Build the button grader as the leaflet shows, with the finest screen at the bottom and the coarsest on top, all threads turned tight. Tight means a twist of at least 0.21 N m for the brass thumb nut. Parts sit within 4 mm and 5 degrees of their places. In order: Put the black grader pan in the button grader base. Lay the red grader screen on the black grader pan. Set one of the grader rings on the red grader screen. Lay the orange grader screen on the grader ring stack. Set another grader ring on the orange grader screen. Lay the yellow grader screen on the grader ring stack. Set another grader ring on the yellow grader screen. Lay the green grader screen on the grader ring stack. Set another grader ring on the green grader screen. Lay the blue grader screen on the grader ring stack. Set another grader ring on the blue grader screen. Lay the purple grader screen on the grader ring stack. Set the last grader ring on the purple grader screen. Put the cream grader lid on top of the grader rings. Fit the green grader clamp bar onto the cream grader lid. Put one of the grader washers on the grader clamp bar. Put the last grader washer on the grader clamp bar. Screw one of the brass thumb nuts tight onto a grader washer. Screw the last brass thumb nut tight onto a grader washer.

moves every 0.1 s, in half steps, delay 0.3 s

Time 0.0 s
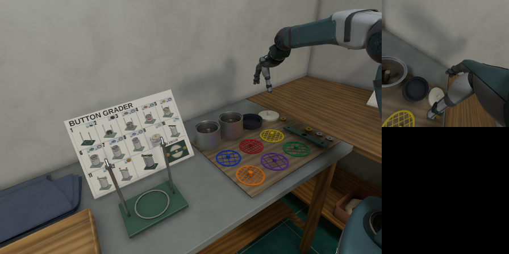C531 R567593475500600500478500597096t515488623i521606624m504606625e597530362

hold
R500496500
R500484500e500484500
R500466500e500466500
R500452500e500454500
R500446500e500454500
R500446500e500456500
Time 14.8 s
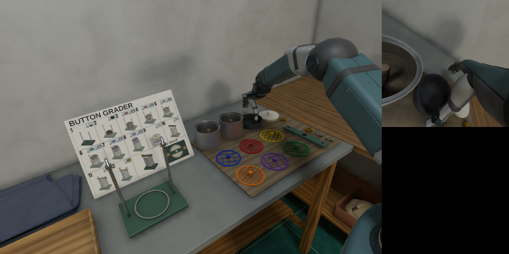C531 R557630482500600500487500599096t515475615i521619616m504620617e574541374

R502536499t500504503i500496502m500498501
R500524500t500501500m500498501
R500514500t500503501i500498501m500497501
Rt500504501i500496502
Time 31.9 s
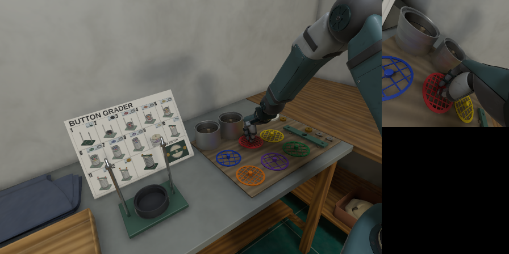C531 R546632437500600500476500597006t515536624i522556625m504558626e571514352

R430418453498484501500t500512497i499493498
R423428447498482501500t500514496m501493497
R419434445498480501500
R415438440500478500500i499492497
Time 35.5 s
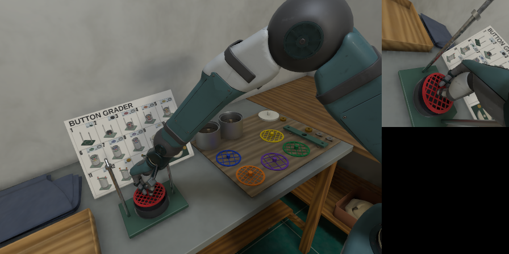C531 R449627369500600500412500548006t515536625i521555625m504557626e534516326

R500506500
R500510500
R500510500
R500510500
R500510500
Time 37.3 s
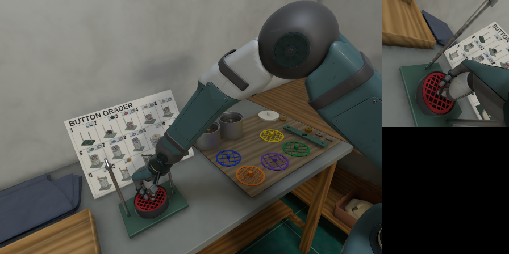C531 R449632369500600500412500548007t515535625i521556625m504558626e532518327

Rt500491500i500510500m500509500
Rt500494500i500508500m500506500
hold
hold
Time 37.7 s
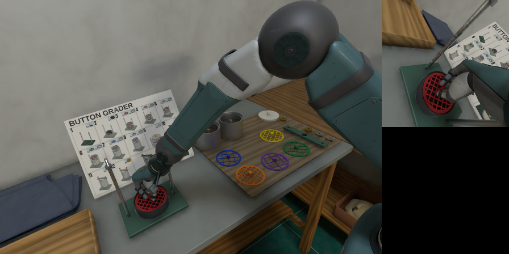C531 R449633369500600500412500548015t515532625i521560625m504562626e532518327

hold
R500498500
R500480500
R500456500t500495500i500505501m501505500
R500428500t500483500i500517501m501516500
R500406500t500472500i500528500m500528500
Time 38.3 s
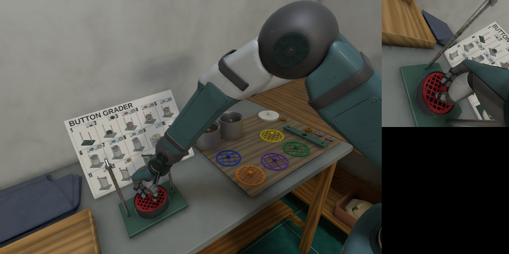C531 R449632369500600500412500548025t515527625i521567625m504567626e532518327

R500394500t500467498i500529499m500535499
R500392500t500467493i500531492m500534493
R500394500t498476492i500524491
R501402502t498485493i500517492m500514493
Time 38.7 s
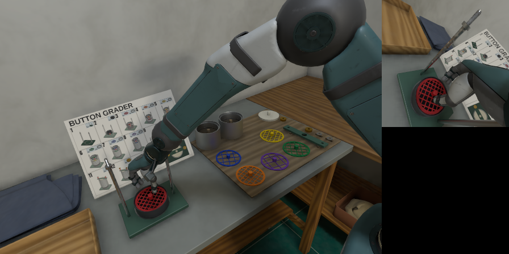C531 R449619369500600500412500548056t515512625i521583626m504582626e538513324

R509418514500504500500t498493496
R519436531500506500500m500503498
R534454555500512500500t502498498
R548470575500516500500t502499499
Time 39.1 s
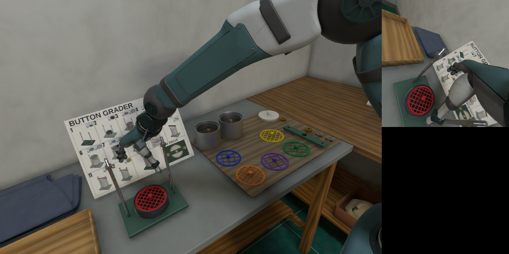C531 R449597369500600500412500548096t514478618i521616618m504616619e546506319

R558484588500520500500
R560496593500520500500
R562504597500522500500
R564510596499520498500
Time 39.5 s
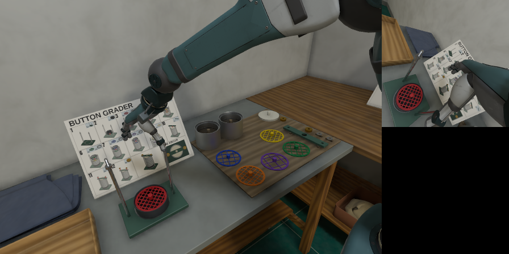C531 R456587379500600500417500555096t515475616i521619616m504619617e551504320

R564510596500520500500
R564512596500520500500
R564514596500520500500
R564516596502518499500
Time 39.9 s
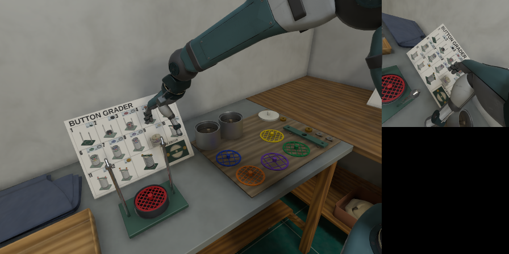C531 R468587397500600500426500567096t515475616i521619616m504619617e554504326

R563520594502518499500
R562522592500518500500
R562528592500518500500
R561534591502516499500
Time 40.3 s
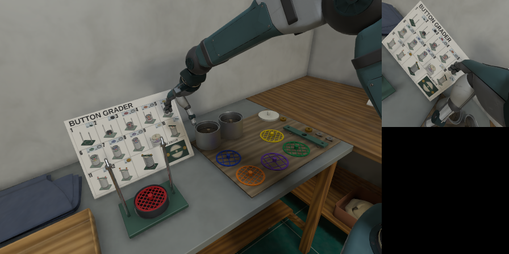C531 R480590417500600500436500577096t515475616i521619616m504619617e555507333

R557544586503516501500
R554556579501514502500
R544568563500512500500
R532572545
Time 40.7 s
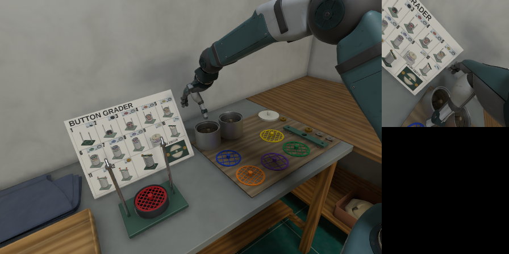C531 R492595436500600499446501584096t515475616i521619616m504619617e555513343

R518562525502504499500
R509548509
R503526501
hold
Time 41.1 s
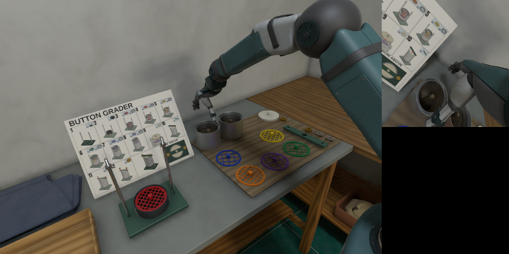C531 R501609449500600499454501589096t515475616i521619616m504619617e555521353

R500500500
hold
R500500500500500500500
hold
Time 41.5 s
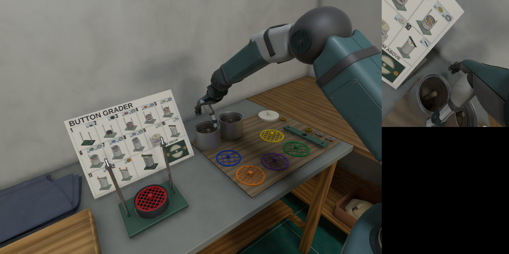C531 R502615450500600500454500589096t515475616i521619616m504619617e554523356

R500506500
R500518500
R500530500
R500538500
R502540499t500504503i500495503m500495503
R502536499i500496502m500499500
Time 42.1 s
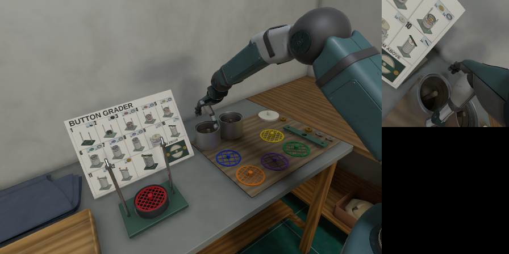C531 R502617450500600500454500589096t515475616i521619616m504619617e554524356

R500522500t500501501i500496503m500496503
R500510500t500503501i500498501m500501500
Rt500506501i500494502m500497501
Rt501500500i500499500m500498501
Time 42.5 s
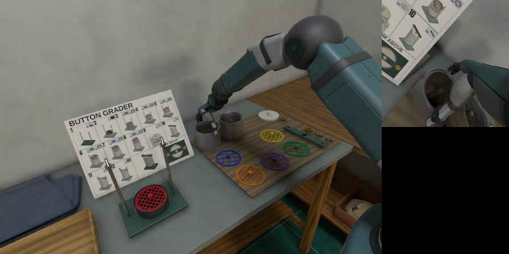C531 R502624450500600500454500589096t515478618i521616618m504616619e553527358

Rt500502501i500497502m500496503
Rt500501502m500497503
Ri500497502m500496503
Rt500504503i500501500m500495503
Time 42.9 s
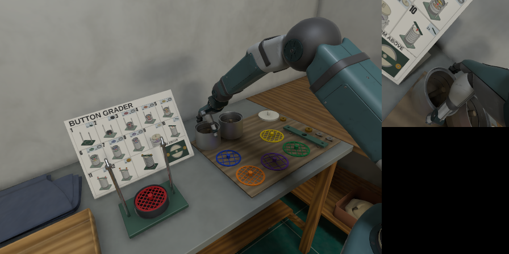C531 R502626450500600500454500589096t515482619i521611620m504615620e553528359

Rt500500499m500494503
Rm500494502
Rt500500499m500494501
Rt500508503i500494502m500499500
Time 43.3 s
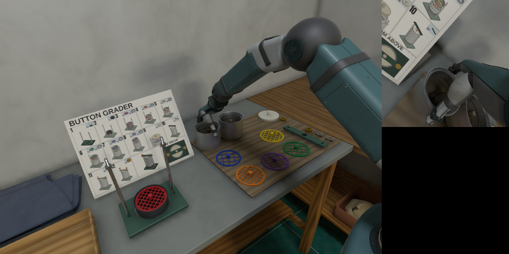C531 R502626450500600500454500589096t515481620i521612621m504610624e553528359

Rt500515505i500489503m500497500
Rt500522506i499486504m500494501
Rt501521505m500492501
hold
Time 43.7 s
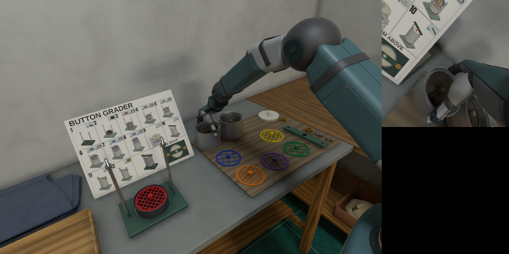C531 R502626450500600500454500589096t515482620i521611621m504605625e553528359

Rt501519504m500491501
hold
hold
R500482500
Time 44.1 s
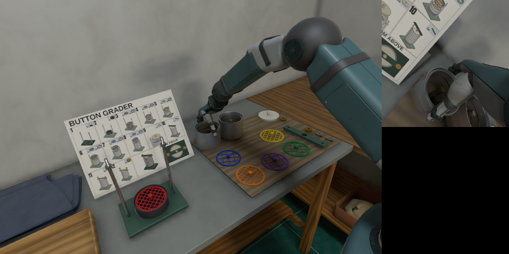C531 R502625450500600500454500589096t515486622i521609622m504606625e553528359

R499458498t499517503i500487504m501490501
R494428492
R486406480500496500500
R473400466500492500500
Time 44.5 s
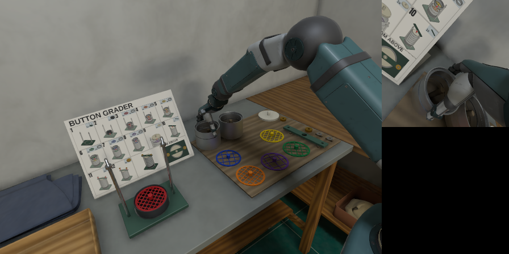C531 R502623450500600500454501589096t516487622i521610622m503607625e553527358

R460404452500490500500t498514502i498485504m501487501
R449414442500488500500
R440424437500486500500
R430436433500484500500
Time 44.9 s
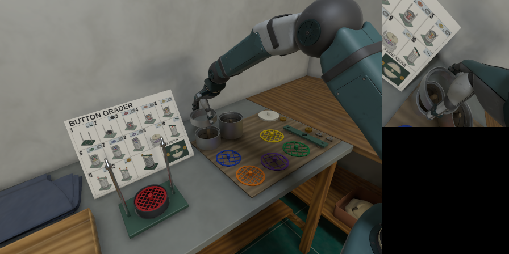C531 R498605445500600500451500587096t516488623i522611621m504609625e555519352

R424444429500482500500
R424452425500482500500
R426458420500482500500t497513502i499484505
R429464414498482501500
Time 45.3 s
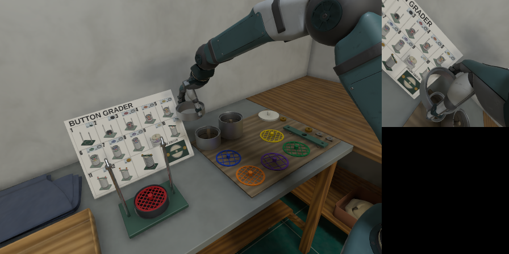C531 R486590432500600500442500582096t516488623i521610621m504608625e554512342

R433466407500482500500
R440470402500482500500
R446472397500480500500
R453476394500480500500
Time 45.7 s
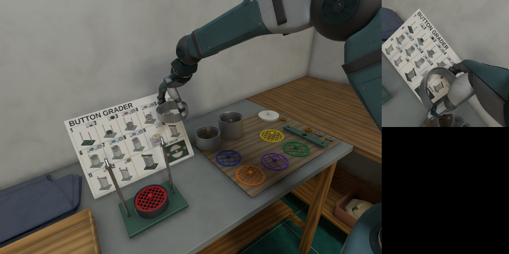C531 R471582415500600500432500573096t515488622i522611621m504608625e552509334

R457478392498482501500
R457484392498482501500t497512502m502486502
R455492393500480500500
R457508406500480500500
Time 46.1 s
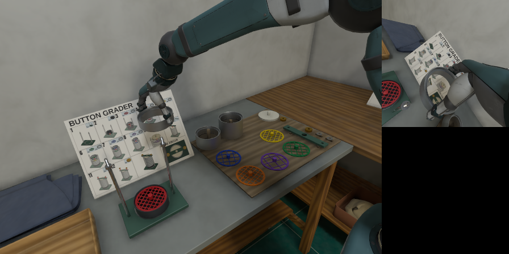C531 R461576394500600501422500563096t515488622i522611621m504608625e552505325

R460522424500484500500
R473546451497490499500
R485568472
R492590488
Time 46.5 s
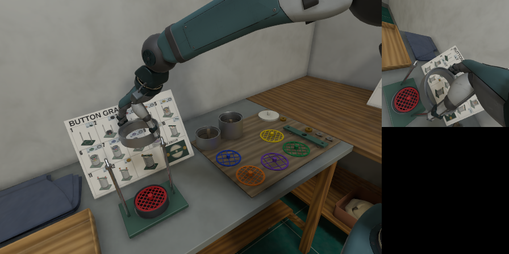C531 R453576374500600501414499552096t514487622i522610622m505608625e553502318

R497604495
R499612498
R500614500
R500610500t499513502
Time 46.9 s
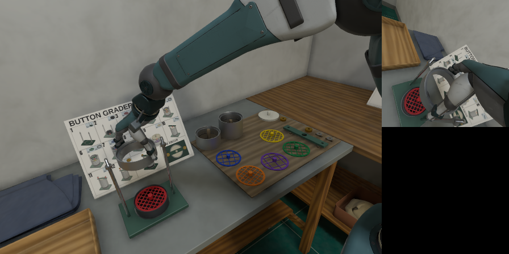C531 R450591369500600500413500549096t514487622i522610622m505608625e549504318

R500600500
R502578499
R502552499
R500526500
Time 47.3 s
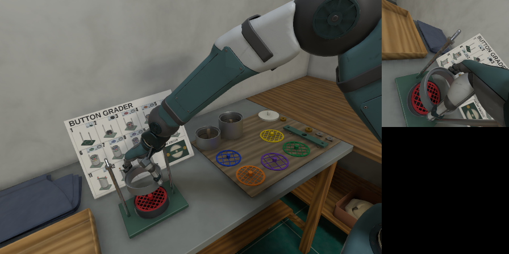C531 R449615369500600500413501549096t514487622i522610622m505608625e540510323

R500510500
hold
Rt500512502i497484504
hold
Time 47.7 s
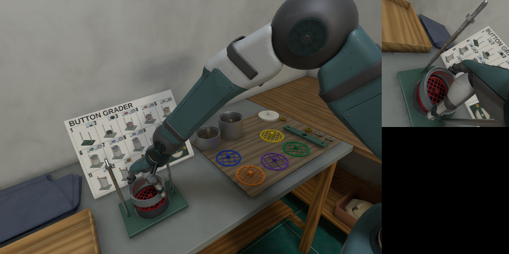C531 R450625369500600500413500549096t515487622i522610622m505608625e535515326

hold
hold
hold
R501498502
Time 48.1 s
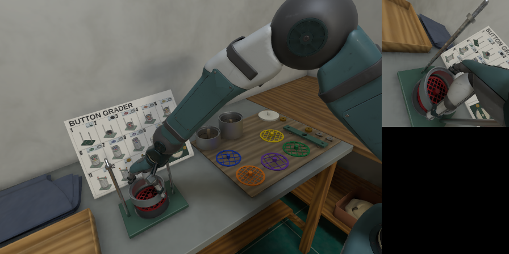C531 R450625369500600500413500549096t516487622i521610621m505608625e535515326

hold
Rt497513502i499484505m501486502
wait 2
R502500499
R502504499
R502508499
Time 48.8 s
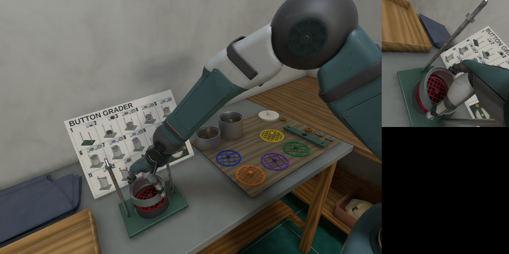C531 R450625369500600500413500549096t516487622i521610622m504608626e535515326

R503512501i499482505
R503512501
R502510499
R502510499
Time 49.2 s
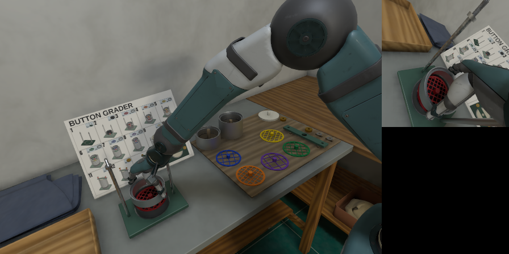C531 R450626369500600500413500549096t516487622i522611622m504608626e535515326

R502510499
R500510500
R500510500
R500506500
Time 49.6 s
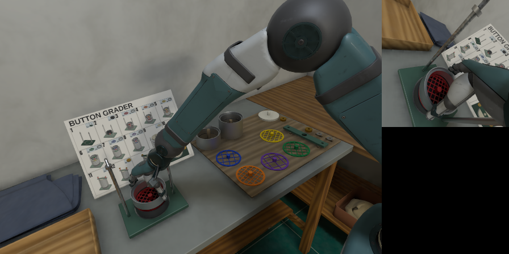C531 R450628369500600500413500549096t516487622i522610622m504608626e534516326

hold
R500500500
hold
hold
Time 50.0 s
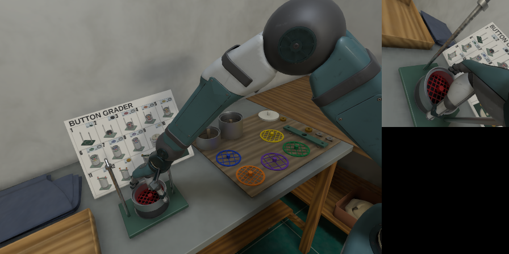C531 R450630369500600500413500549096t516487622i522610622m504608626e533517327

Rt499506501i499491503m500493501
Rt501500500i500500501m500499500
Rt500498500i500502499m500502499
Rt500496499i500503498m500504498
Rt500493497i500508494m500508494
Rt502488492i499512488m500509493
Rt499490492i499513487m500506495
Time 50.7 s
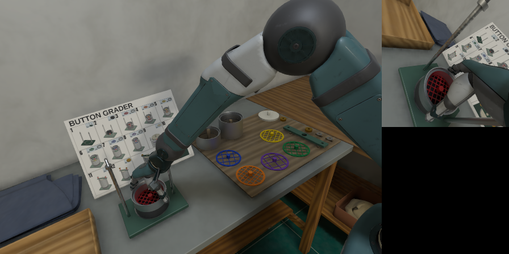C531 R450630369500600500413500549096t516483621i522614621m504609625e533517327

Rt497497497i499503495
Rt498503501i500496503
Ri500492507
Rt501503501
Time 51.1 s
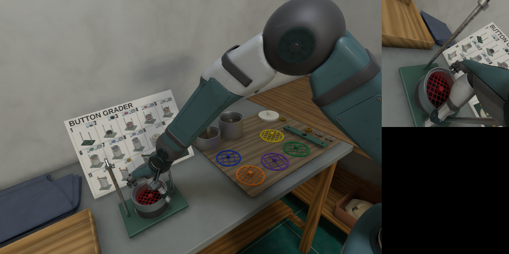C531 R450630369500600500413500549096t516471614i521625611m504618618e533517327

hold
hold
hold
R500490500
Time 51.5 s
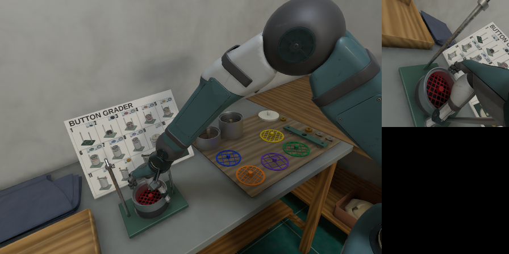C531 R450630369500600500413500549096t515476616i521618617m504618618e533517327

R500470500
R500440500
R502414499
R508400503t500505504i500489507m500488507
R519396507500502500500t500509506
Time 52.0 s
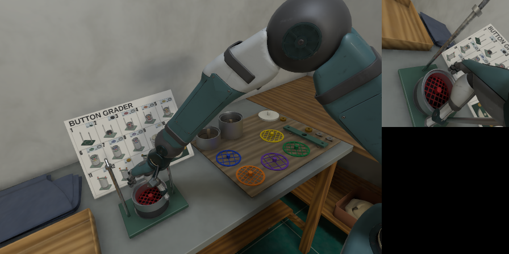C531 R450626369500600500413500549096t515476616i521617617m504618618e534516326

R534404513500506500500t500509505i500487506m500488505
R553418520500508500500t500509504i500486503m500488502
R570442534500512500500t500514503m500489500
R584464545500516500500i500487500m500487500
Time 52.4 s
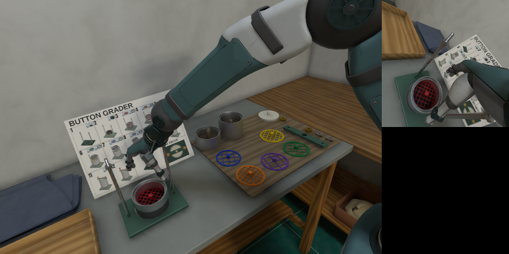C531 R453606370500600500413500550096t515482621i521608623m504608624e543508322

R594486551499520498500t500508501i500487500m500488500
R598502554499520498500t500509500i500487500m500487500
R599516553500522500500t500512500i500487500m500488500
R603522547500522500500t500511500i500487500m500488500
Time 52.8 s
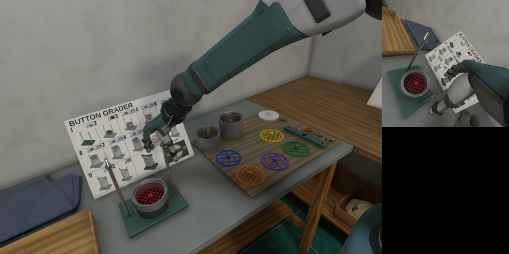C531 R468595377499600500419499558082t515497624i521592625m504593625e556502318

R605526537499520498500t500511500i500488500m500488500
R608528529501520497500t500511500i500495500m500489500
R608532523502520499500t500510500i500496500m500495500
R609534518500522500500t500510500m500497500
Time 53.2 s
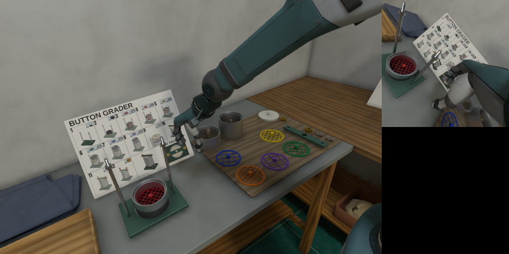C531 R488598386499600500429500570053t515508625i521575625m504578625e564499317

R608538514499522498500t500501500i500497500
R605544513499522498500t500507499i500493499m500496500
R601554513501520497500t500503499i500499500m500499500
R594564514502520499500t501511498i500495499m500497499
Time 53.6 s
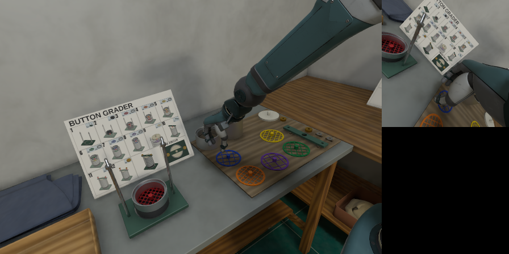C531 R509605390499600500440500580035t515521625i521570625m504570625e571497315

R579574514500518500500t500501500i500503500m500501500
R559582514499514498500
R538578511499510498500i500504501
R520562506
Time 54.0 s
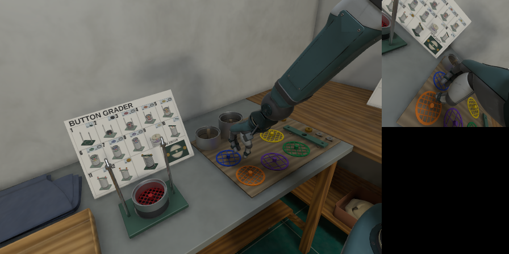C531 R529617392500600500453499588024t516527623i521565625m504567625e573497317

R510538502
R503516501
hold
hold
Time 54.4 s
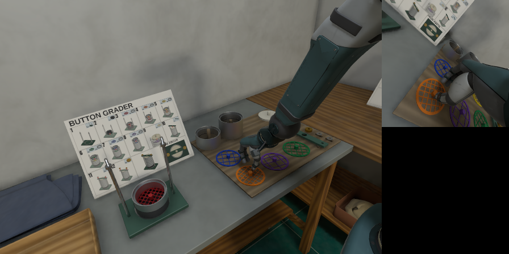C531 R535631394500600500458500591029t515525624i521569625m504569625e569501329

R501516502
R501534502t500504500i500495500m500496500
R501542502t500503500i500497500m500499500
R500536500t500503500i500496500m500497500
